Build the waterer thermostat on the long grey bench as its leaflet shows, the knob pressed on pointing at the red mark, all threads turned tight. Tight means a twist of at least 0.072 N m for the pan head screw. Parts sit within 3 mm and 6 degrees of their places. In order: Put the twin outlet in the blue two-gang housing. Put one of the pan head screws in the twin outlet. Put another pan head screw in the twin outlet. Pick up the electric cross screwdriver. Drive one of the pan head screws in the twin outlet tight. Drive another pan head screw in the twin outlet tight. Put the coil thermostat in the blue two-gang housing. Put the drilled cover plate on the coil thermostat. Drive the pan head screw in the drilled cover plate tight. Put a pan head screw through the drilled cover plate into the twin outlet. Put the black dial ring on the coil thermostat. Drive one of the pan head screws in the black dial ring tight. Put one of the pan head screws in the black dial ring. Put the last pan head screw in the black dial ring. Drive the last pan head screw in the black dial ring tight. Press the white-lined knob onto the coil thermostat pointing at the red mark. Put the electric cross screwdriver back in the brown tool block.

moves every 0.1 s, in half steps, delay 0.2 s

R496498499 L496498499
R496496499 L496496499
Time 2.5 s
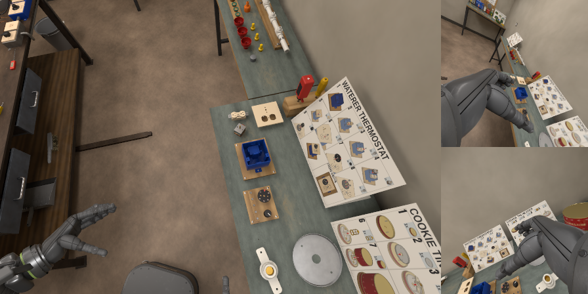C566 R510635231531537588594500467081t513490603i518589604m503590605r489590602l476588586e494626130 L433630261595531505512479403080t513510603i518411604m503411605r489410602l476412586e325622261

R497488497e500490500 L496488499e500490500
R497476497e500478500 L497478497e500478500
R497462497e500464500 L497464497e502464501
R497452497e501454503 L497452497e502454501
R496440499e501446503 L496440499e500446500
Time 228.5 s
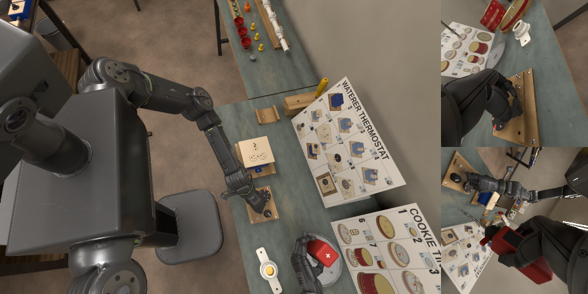C566 R556668252566526570427500569036t519510604i517559606m502557606r490555602l476583588e487625170 L525736289509599508434500575000t514471591i515454593m505464562r491466556l482467550e472663364

Lt501495498i501505498r500500497
Li501505498m500500497l501500498
Lm500500497r500500498l501500498
Lr500500498
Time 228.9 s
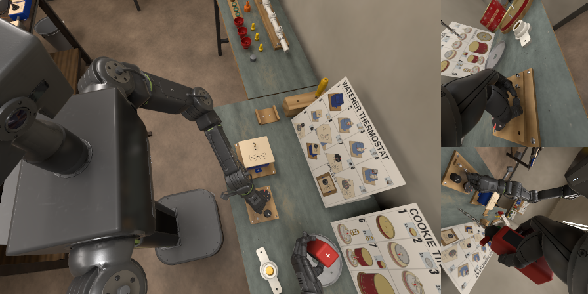C566 R556668252566526570427500569036t519510604i517559606m502557606r490555602l476583588e487625170 L525736289509599508434500575000t514471590i516454592m505464560r491466554l482467549e472663364

Lt501494497m500500497r500500498l500500498
hold
Lm500500497r500500498l500500498
hold
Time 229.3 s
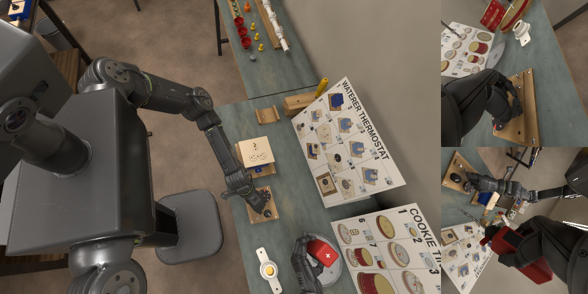C566 R556668252566526570427500569036t519510604i517559606m502557606r490555602l476583588e487625170 L525736289509599508434500575000t515471590i516454592m505463556r492466551l483467546e472663364

hold
Lm500499499r500499498l500499498
hold
hold
Lm500499499l501500502
Ll501500502
hold
Ll501500502
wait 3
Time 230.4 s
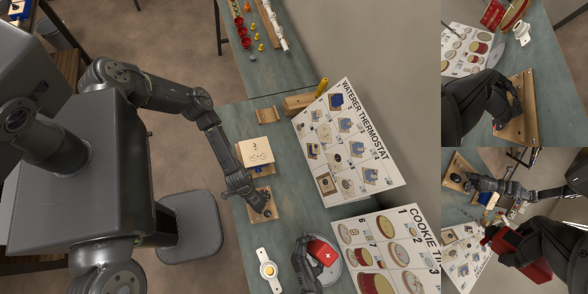C566 R556668252566526570427500569036t519510604i517559606m502557606r490555602l476583588e487625170 L525736289509599508434500575000t515471590i516454592m505462552r492466548l483466545e472663364

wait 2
L497496501
L497494501
L497490501
L497488501
L497486501e511488506
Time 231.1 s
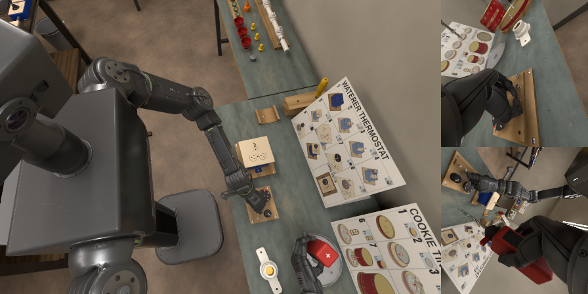C566 R556668252566526570427500569036t519510604i517559606m502557606r490555602l476583588e487625170 L525735289509599508434500575000t515471590i516454592m505462552r492465549l483466546e472663364

L497484501e511488506
L497482501e510488507
L497480501e506492506
L497478501e506492506
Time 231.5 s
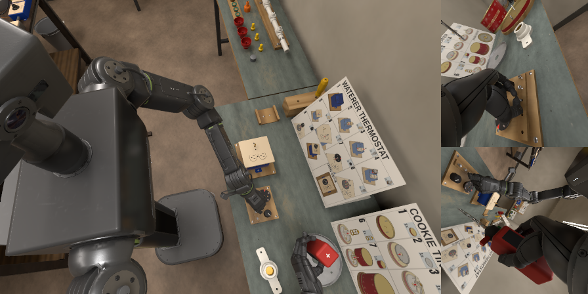C566 R556668252566526570427500569036t519510604i517559606m502557606r490555602l476583588e487625170 L524733289509599508434500575000t515471590i516454592m505462552r492465549l483466546e473662365

L497480501e504494506
Le503496503
hold
hold
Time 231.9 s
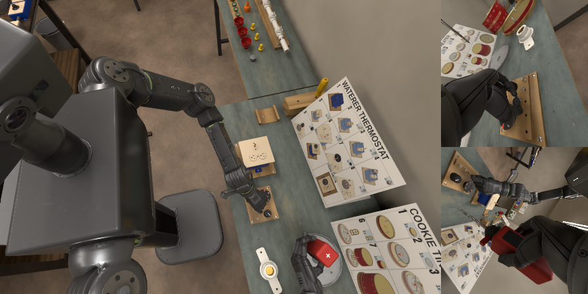C566 R556668252566526570427500569036t519510604i517559606m502557606r490555602l476583588e487625170 L524730289509599508434500575000t515471590i516454592m505462552r492465549l483466546e474661366

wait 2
L497494501
L497488503
L497476503
L498466506
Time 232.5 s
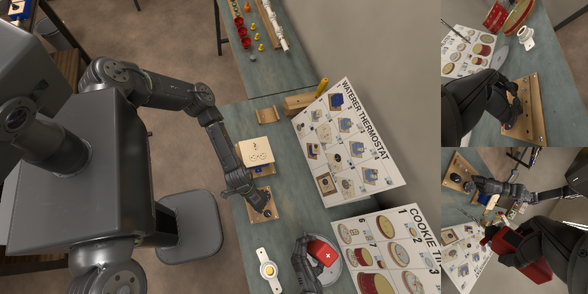C566 R556668252566526570427500569036t519510604i517559606m502557606r490555602l476583588e487625170 L525730289509599508434500575000t515471590i516454592m505462552r492465549l483466546e474661366

L499460516
L502458534
L503460549
L504460558
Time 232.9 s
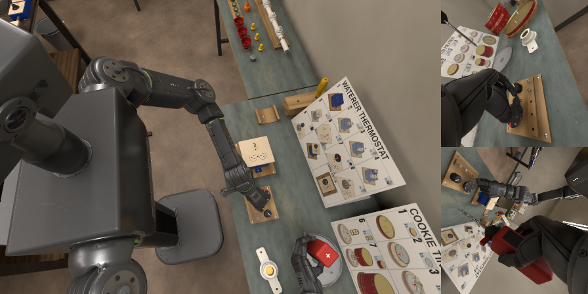C566 R556668252566526570427500569036t519510604i517559606m502557606r490555602l476583588e487625170 L525725290509599508434500575000t515471590i516454592m505462552r492465549l483466546e474659368

L505462564
L504462566
L504462566
L504464566
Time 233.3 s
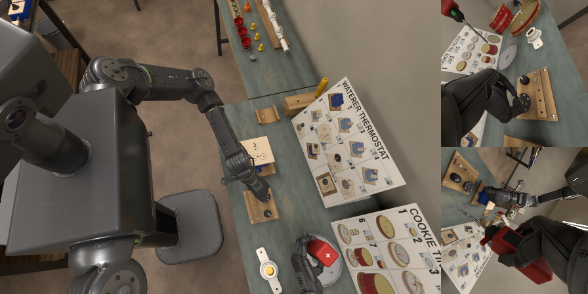C566 R556668252566526570427500568036t519510604i517559606m502557606r490555602l476583588e487625170 L526719299509599508434500575000t515471590i516454592m505462552r492465549l483466546e474655376

L504468566
L506474567
L505482569
L505488569e489460541
